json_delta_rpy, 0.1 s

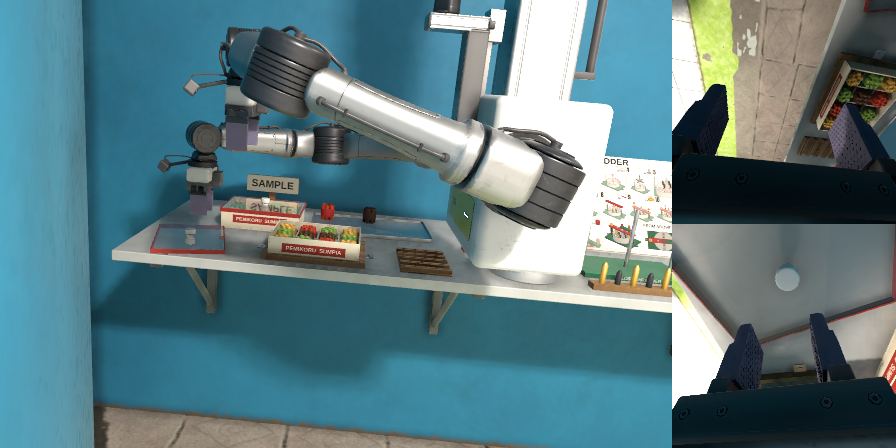R 655 -305 89, 0 0 -100, 3 -100 0, 46. L 513 -71 286, 0 0 -100, 0 -100 0, 94. Base. Camera 292 997 407, 2 -97 -24, -100 -4 8

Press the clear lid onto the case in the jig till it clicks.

{"right": {"position": {"x": 7.2, "y": -2.3, "z": -1.3}, "rotation": {"roll": 0.2, "pitch": 0.2, "yaw": 3.1}}}
